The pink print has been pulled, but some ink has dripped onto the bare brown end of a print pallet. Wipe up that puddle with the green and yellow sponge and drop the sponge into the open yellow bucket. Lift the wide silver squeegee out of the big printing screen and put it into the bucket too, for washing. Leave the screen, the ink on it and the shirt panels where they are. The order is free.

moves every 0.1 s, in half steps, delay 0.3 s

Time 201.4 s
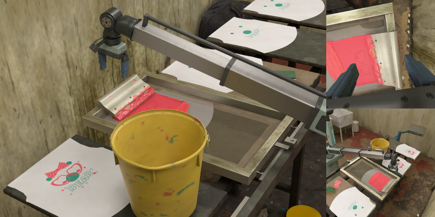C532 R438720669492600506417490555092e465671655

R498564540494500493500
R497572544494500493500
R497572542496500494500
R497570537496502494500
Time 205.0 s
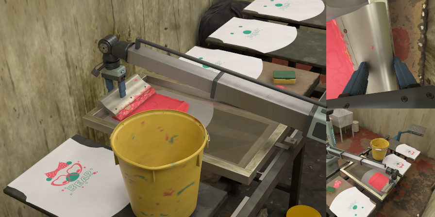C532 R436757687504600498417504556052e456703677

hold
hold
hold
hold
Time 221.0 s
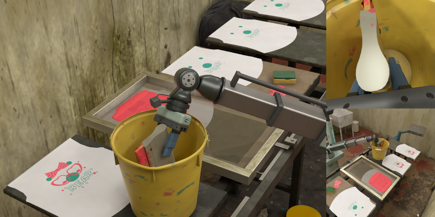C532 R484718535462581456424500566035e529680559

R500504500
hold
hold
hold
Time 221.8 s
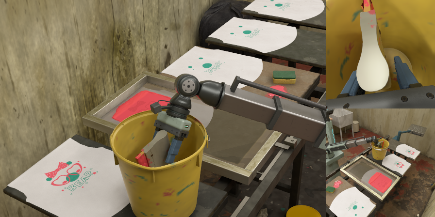C532 R484722535462581456424500566058e530685559

hold
R500496500
R502490501
R503478503
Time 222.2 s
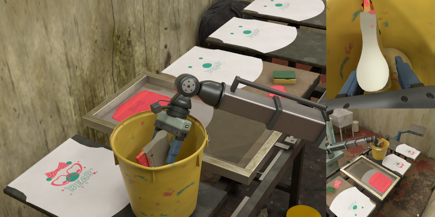C532 R484722535462581456424500566059e530685559

R504468506
R504458506
R506450507
R509442510
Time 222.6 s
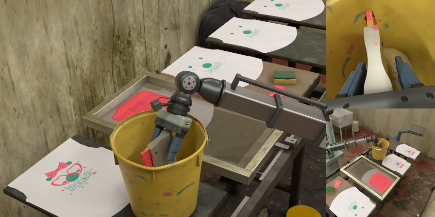C532 R485719535462581456425500566059e530683559

R513436516
R518440526500502500500
R526442539503504499528
R535452556503506497500
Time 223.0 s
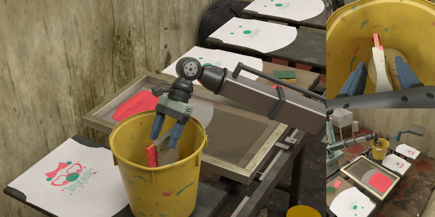C532 R486708537462581456424500566059e531674561

R545458568506508496500
R554470584507510494500
R563482596507512494500
R568494606507514492500
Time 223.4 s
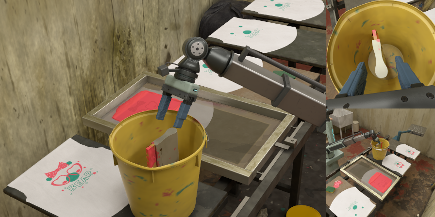C532 R492697546461582458427500568062e535663567

R568504604509514493500
R567512608509514493500
R569520608507516492500
R568526606507516492500
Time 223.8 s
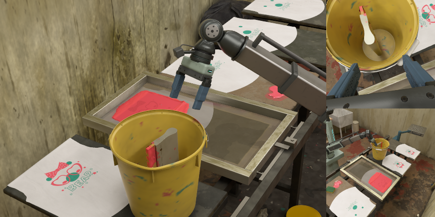C532 R507693569462587467434499575087e550657583

R569530607507516492500
R569532607508516490500
R569532608506518489500
R569530608506518489500
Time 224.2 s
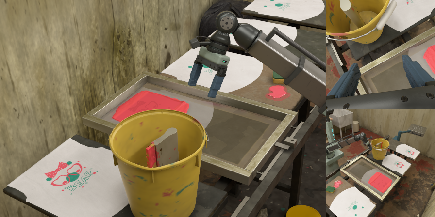C532 R520697589463589475442499581087e559659595

R571530609506520489500
R570530605506520489500
R569532607506520489500
R569532607505518491500
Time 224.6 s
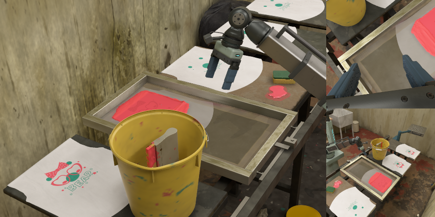C532 R534704611467593483452499588087e571664610

R568530606505518491500
R568530604504518489500
R570530605504520489500
R570530605504520489500
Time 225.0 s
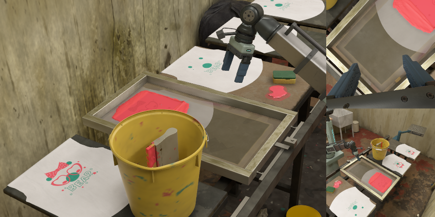C532 R551711636471595491466499594087e584669629

R570530605504520489500
R568530606502518488500
R569530607502518488500
R570530605502518488500
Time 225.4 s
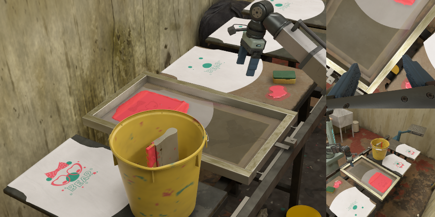C532 R564716655477597496478499598087e591672641

R569530602502518490500
R569528602502516490500
R570530605502516490500
R571530607500516487500
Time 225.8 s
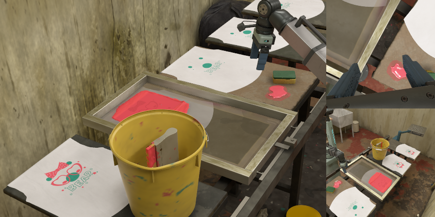C532 R580723680486599499493500600087e602678663

R570528605500516487500
R564526594500514489500
R556524585499512491500
R547520570500510494500
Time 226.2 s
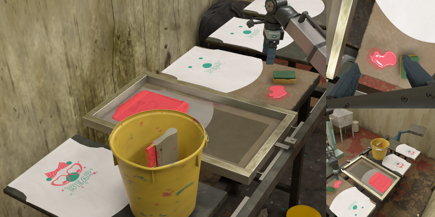C532 R593729699492600500503500600087e609681677

R538514554500508494500
R529510538500506496500
R518508526500504496500
R508504512501502498500
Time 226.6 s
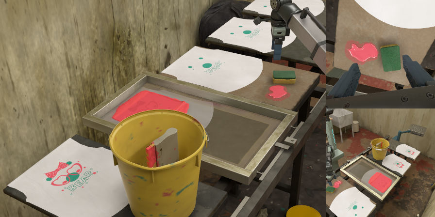C532 R605734716498600500511500599087e616685694

hold
hold
hold
R502510501500500500497
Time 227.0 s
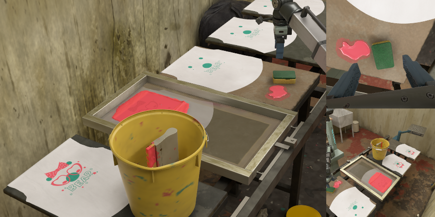C532 R608735720500600500514500599087e618686699

R506524500
R515544499
R520560497
R524574498
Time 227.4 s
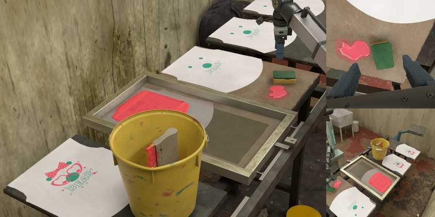C532 R608736720500600500514500599087e618687699

R524580498
R520576499
R515568499
R508554501
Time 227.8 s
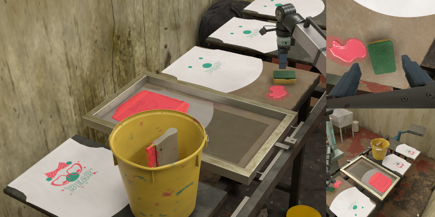C532 R613749720500600500514500599084e622698698

R502542501
R500528500
R500516500
R500508500
